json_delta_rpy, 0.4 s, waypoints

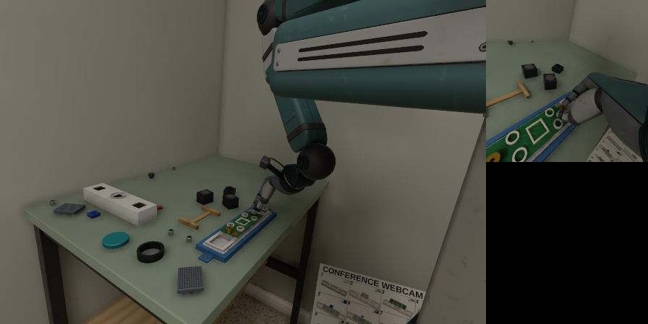R 369 5 840, 30 38 -88, 79 -61 1, 3, tips 16 34 124, 16 60 125, 7 45 66. Base. Camera -107 387 1133, 79 -55 -26, -55 -83 8

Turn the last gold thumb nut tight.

{"arm": {"position": {"x": 3.3, "y": 1.1, "z": -2.1}, "rotation": {"roll": -23.1, "pitch": 16.4, "yaw": 31.2}, "grip": 0.07, "thumb": {"thumb_x": 0.6, "thumb_y": -3.6, "thumb_z": 0.1}, "index": {"index_x": 0.0, "index_y": 3.0, "index_z": -0.1}, "middle": {"middle_x": 0.0, "middle_y": 0.1, "middle_z": 0.2}}}
